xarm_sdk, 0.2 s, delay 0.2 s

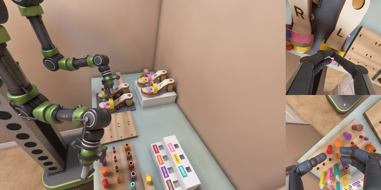R 302 -473 948, 0 1 -100, 58 81 0, 28, tips 0 -24 129, 12 22 130, -12 22 131. L 411 -13 936, 0 1 -100, 33 -95 -1, 3, tips 0 10 144, 12 -10 146, -12 -11 146. Base. Camera 389 -747 1539, 25 72 -64, 96 -29 5
right.set_servo_cartesian([302.3, -473.3, 948.1, 179.8, -0.3, 144.3])
right.set_gripper_position(192)
right.move_thumb(0.0, -23.6, 129.3)
right.move_index(11.5, 21.9, 130.3)
right.move_middle(-11.5, 22.0, 130.6)
left.set_servo_cartesian([410.6, -12.9, 935.8, -179.6, 0.1, 19.0])
left.set_gripper_position(21)
left.move_thumb(0.0, 9.9, 144.0)
left.move_index(11.5, -10.1, 145.7)
left.move_middle(-11.5, -10.7, 145.8)
base.move(0.0, 0.0, 0.0)

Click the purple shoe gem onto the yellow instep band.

right.set_servo_cartesian([302.2, -473.4, 948.1, 179.9, -0.3, 144.3])
right.move_thumb(0.0, -23.7, 128.8)
right.move_index(11.5, 22.3, 130.3)
right.move_middle(-11.5, 21.9, 130.7)
left.set_servo_cartesian([410.3, -12.8, 926.1, -179.6, 0.1, 19.0])
left.set_gripper_position(47)
left.move_thumb(0.0, 12.8, 146.0)
left.move_index(11.5, -11.1, 146.7)
left.move_middle(-11.5, -11.7, 146.8)
base.move(0.2, -0.1, 0.0)
